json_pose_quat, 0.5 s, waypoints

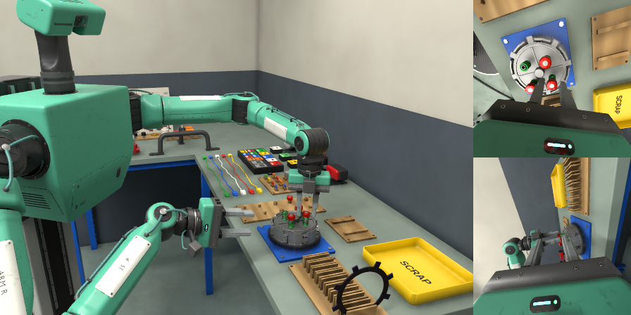R 535 5 148, 85 50 -16, -14 -8 -99, 40. L 667 184 106, -1 0 -100, 99 11 -1, 31. Base. Camera 714 -750 585, -25 91 -33, 97 26 0
{"right": {"position": [0.535, 0.005, 0.148], "rotation": [0.562, -0.662, 0.377, -0.321], "gripper": 0.040}, "left": {"position": [0.667, 0.184, 0.106], "rotation": [0.001, -0.668, -0.744, 0.003], "gripper": 0.031}, "base": [0.000, 0.000, 0.000]}

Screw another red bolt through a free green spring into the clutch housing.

{"right": {"position": [0.535, 0.005, 0.147], "rotation": [0.559, -0.668, 0.375, -0.318]}, "left": {"position": [0.666, 0.184, 0.106], "rotation": [0.000, -0.670, -0.742, 0.003], "gripper": 0.015}}
